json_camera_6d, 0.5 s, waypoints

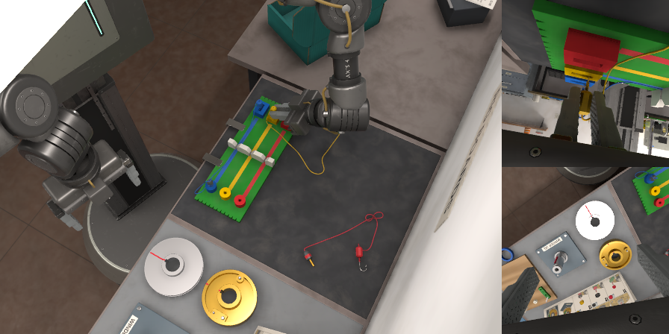R -247 57 846, 5 44 90, 75 -61 26, 110. L 68 -145 1303, -68 -10 72, -49 79 -36, 13. Base. Camera 1166, -5 -44 -90
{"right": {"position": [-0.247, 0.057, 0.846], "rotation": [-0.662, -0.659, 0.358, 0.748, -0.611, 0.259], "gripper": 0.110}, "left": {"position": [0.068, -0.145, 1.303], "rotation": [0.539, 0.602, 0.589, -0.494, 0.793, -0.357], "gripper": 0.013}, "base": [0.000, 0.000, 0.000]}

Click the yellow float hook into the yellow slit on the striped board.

{"right": {"position": [-0.244, 0.057, 0.846], "rotation": [-0.662, -0.659, 0.357, 0.748, -0.610, 0.261], "gripper": 0.110}, "left": {"position": [0.068, -0.145, 1.303], "rotation": [0.544, 0.607, 0.580, -0.494, 0.790, -0.363], "gripper": 0.027}, "base": [0.000, 0.000, 0.001]}
